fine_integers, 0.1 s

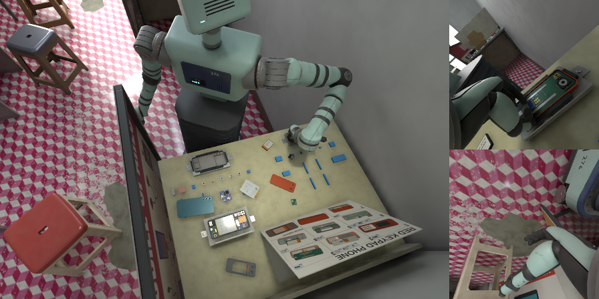R 185 -492 468, 81 -51 -27, 3 50 -87, 81, tips 13 -10 103, 18 89 104, 3 90 105. L 81 420 835, -7 11 -99, 84 55 0, 4, tips 14 -26 90, 15 -49 92, 5 -37 57. Base. Camera 669 198 1759, -42 -7 -91, -28 96 6
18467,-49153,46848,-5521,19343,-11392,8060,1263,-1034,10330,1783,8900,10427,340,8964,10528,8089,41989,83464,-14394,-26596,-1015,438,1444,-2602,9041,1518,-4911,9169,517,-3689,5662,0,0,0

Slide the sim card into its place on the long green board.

18485,-49143,46854,-5525,19350,-11391,8060,1258,-1031,10331,1784,8896,10429,337,8961,10529,8062,42064,83778,-14397,-26595,-1031,0,1451,-2976,8919,1554,-4575,9012,517,-3690,5482,6,6,-1
